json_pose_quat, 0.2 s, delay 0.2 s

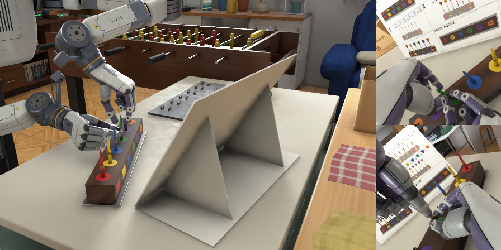R 439 127 73, 62 73 -28, 76 -65 0, 0, tips 15 36 124, 16 54 125, 6 45 65, -10 42 57, -22 41 52. L 443 137 109, 2 1 -100, -87 -49 -2, 4, tips 15 -33 124, 16 -61 125, 6 -43 74, -10 -41 66, -21 -39 59. Base. Camera 1098 -398 448, -58 71 -40, 78 63 0
{"right": {"position": [0.439, 0.127, 0.073], "rotation": [0.252, -0.725, -0.337, -0.546], "gripper": 0.000, "thumb": [0.015, 0.036, 0.124], "index": [0.016, 0.054, 0.125], "middle": [0.006, 0.045, 0.065], "ring": [-0.010, 0.042, 0.057], "little": [-0.022, 0.041, 0.052]}, "left": {"position": [0.443, 0.137, 0.109], "rotation": [0.008, -0.864, 0.503, -0.006], "gripper": 0.004, "thumb": [0.015, -0.033, 0.124], "index": [0.016, -0.061, 0.125], "middle": [0.006, -0.043, 0.074], "ring": [-0.010, -0.041, 0.066], "little": [-0.021, -0.039, 0.059]}, "base": [0.000, 0.000, 0.000]}

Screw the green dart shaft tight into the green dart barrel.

{"right": {"position": [0.439, 0.128, 0.073], "thumb": [0.016, 0.043, 0.122], "index": [0.017, 0.049, 0.123], "middle": [0.006, 0.044, 0.065], "ring": [-0.010, 0.042, 0.058], "little": [-0.021, 0.040, 0.053]}, "left": {"position": [0.443, 0.136, 0.108], "gripper": 0.000, "thumb": [0.015, -0.040, 0.125], "index": [0.016, -0.056, 0.125]}}
